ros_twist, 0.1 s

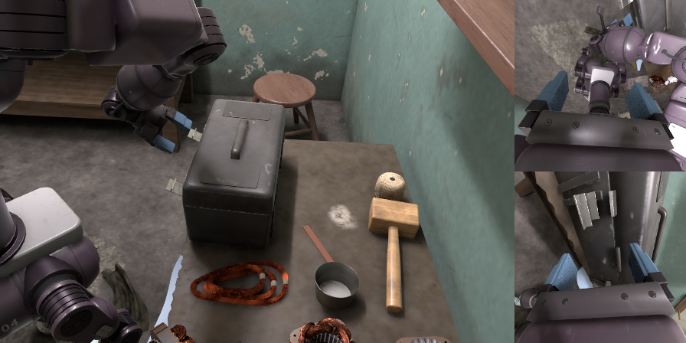R 551 -18 137, 59 -59 -55, 36 -42 83, 84. L 488 80 580, 0 0 -100, 0 -100 0, 94. Camera -26 -896 857, 55 55 -63, 73 -69 4

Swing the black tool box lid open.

right_twist: {linear: {x: -0.028, y: -0.169, z: 0.089}, angular: {x: -0.19, y: 0.07, z: -0.29}}
right_gripper: {position: 0.084}
left_twist: {linear: {x: 0.000, y: -0.002, z: 0.000}, angular: {x: 0.00, y: 0.00, z: 0.00}}
left_gripper: {position: 0.094}
